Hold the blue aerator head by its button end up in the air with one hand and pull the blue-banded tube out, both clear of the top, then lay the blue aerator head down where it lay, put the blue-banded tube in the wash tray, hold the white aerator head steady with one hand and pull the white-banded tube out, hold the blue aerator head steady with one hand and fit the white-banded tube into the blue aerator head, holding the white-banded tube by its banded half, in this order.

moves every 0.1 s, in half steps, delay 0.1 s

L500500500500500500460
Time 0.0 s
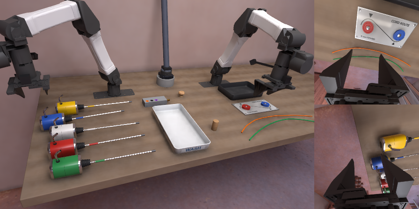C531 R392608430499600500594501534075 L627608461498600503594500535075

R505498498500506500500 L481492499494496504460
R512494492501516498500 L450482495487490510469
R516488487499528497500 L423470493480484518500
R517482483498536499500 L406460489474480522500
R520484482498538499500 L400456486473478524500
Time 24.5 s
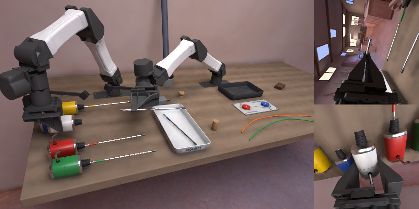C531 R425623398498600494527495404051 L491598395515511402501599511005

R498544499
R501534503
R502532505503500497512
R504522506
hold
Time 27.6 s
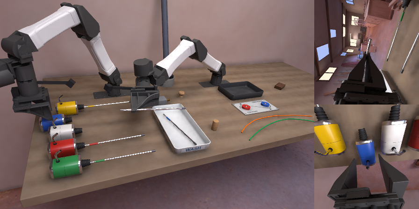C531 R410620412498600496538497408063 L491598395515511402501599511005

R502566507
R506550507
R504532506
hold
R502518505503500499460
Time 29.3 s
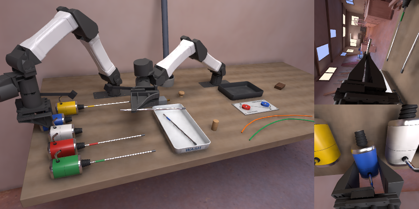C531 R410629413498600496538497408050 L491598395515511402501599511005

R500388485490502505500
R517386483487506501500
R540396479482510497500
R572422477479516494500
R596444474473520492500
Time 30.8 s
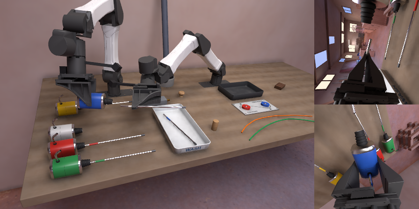C531 R454596401503591459500459409050 L490598400505514401502599514005

hold
hold
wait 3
R510486491
R516488491
R519488490
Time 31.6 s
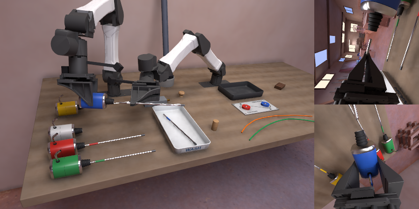C531 R455596401503591459500459409050 L489595400504512401500599512005

R516488491
R512486492
hold
hold
hold
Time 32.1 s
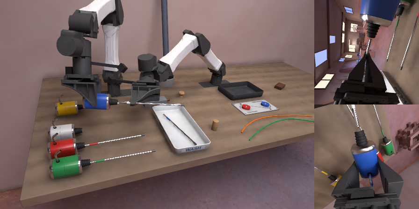C531 R458596401503591459500459409050 L489595400504512401500599512005

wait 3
R505486493493498497500 L495514502501500496500
R509484493 L497514503
R516484491493496495500
R518484492 L499512504501498498500
R516484491
R512486492493498497500 L497512503500500500500
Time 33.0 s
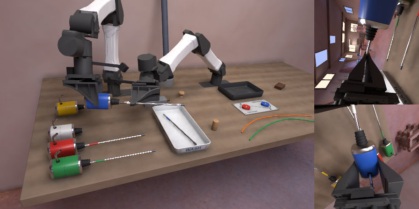C531 R460596401504591459500459409050 L490595400505512401501599512005

R516484493493496495500 L486512507502504501500
R521484495494494493500 L478512513502508501500
R521484495 L478512513
L478512513
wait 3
R523484496494496493500 L473512513
R531482497 L466510517
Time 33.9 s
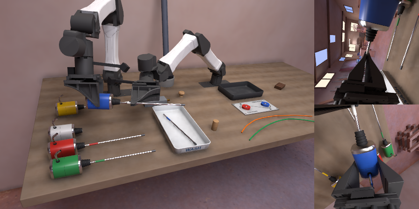C531 R461596401505591459501459409050 L489595400505512401500599512005

R551478503495490485500 L436510531502520501500
R569474510495482474500 L402508552502536505500
R590468518496476466500 L372508574502550507500
R608462525497470458500 L341510597503560510500
R627460533498464450500 L315508620503572510500
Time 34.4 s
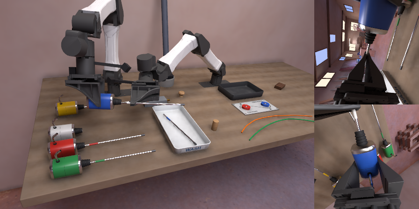C531 R463596401505591459500459409050 L488594401504511401499599511005

R645456540501458442500 L288508644505584510500
R660450546502454434500 L263504669504596512500
R671444552503450426500 L242500691506606513500
R673442553503450426500 L241500694506608513500
R669442552 L245502688506606513500
R652448545502456436500 L272502664505594510500
R632456535500462444500 L302504637505580509500
R611464529499468454500 L332506610504566506500
R589470520498474463500 L364508584505554504500
R568476512496482473500 L399510561504540501500
R548482504495488481500 L433512540504526500500
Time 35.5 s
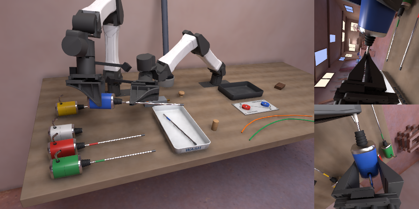C531 R463596401506591459501459409050 L488594401504511401499599511005

R526486500493494491500 L468512522503512499500
R507486494492500499500 L500512504503500497500
R489486489491504505500 L525512491501492496500
R475486486490508509500 L542512480502486494500
R475486486490508509500 L544510481500486494500
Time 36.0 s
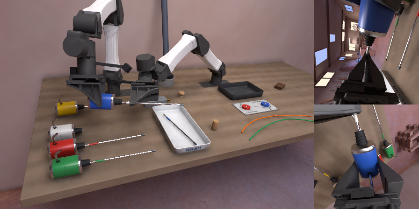C531 R462596401504591459500459409050 L489596400507512401500599512005

hold
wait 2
R496484488490502503500 L514506497501496496500
R511484489493500497500 L493504506503502497525
R511484489493500497500 L491506507503504497500
R506484490
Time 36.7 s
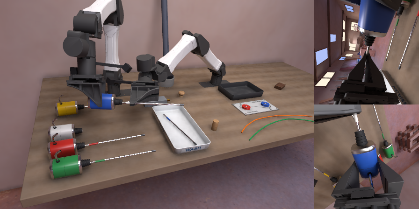C531 R462596401504591459501459409050 L489596401506512401500599512011

hold
L497500503
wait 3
L499490534499500502500
L504484566
L518480591499500502500
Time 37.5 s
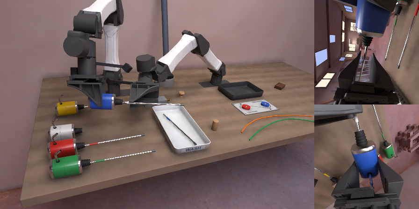C531 R463596401505591459500459409050 L489596402506512401501599512030

R501486492494498500500 L532472594497500503500
R478496496500494500500 L563466574
R449510504507488503500 L591464553497500503500
R417514508515484506500 L602472547
R398514513517480507500 L606482548
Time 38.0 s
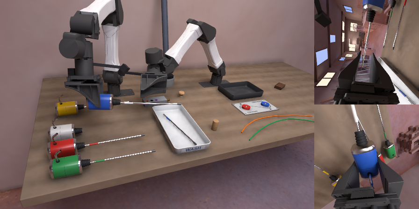C531 R458598402505593463505463407050 L500594421506513401501599513030

R393510516516478508500 L604488547
R391510519518478509500 L605488546
R388514522520478508500 L602486540
R385522525520478508500 L591488536
R388530529520480508500 L570490530
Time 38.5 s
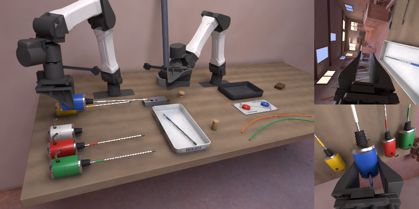C531 R432604408501598481524481405050 L525592431506512401501599512030

R399538527520482508500 L549494522
R427552521516486504500 L527494513
R456566513510492502500
R483572506
R499572504 L506496502
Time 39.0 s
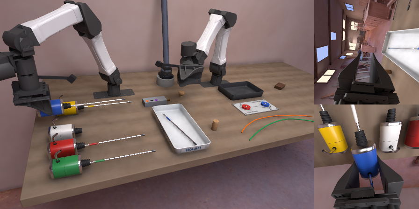C531 R411615413497600495538496407050 L535591436506512401501599512030

R504562501
R504548501
R504536501
R504530501501500498513
R504520501
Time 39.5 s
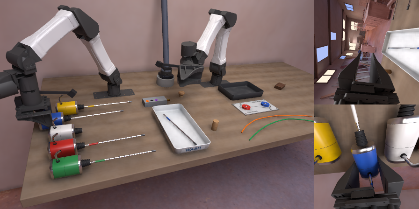C531 R410628412496600495538497408050 L535591436506512401501599512030

R506512502
hold
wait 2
R503472503500500500500
R503430503499500502500
R503396499496500505500
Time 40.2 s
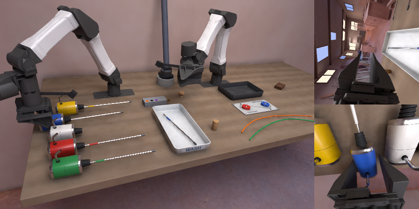C531 R411627413497600495538497407063 L535591436506512401501599512030

R496380494491500505500
R498376495491500505500
R501384498491498505500
R499416502497500503500
R501450503500500500500
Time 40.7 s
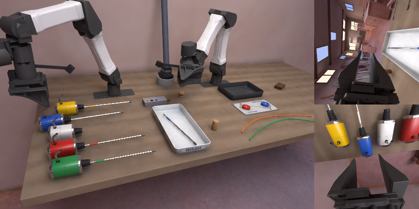C531 R411602412495600492538494408063 L535591436506512401501599512030

R499476502501500498500
hold
hold
hold
hold
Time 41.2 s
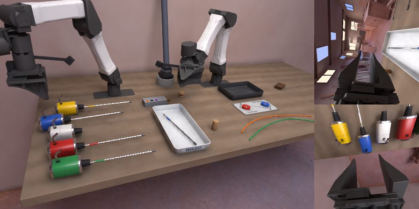C531 R411597413495600491538494408063 L535591436506512401501599512030

hold
hold
hold
hold
hold
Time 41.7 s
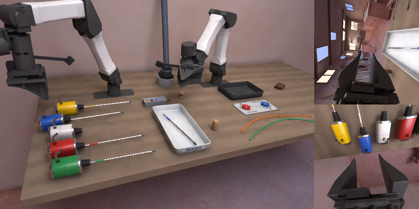C531 R411597413495600491538494408063 L535591436506512401501599512030

done
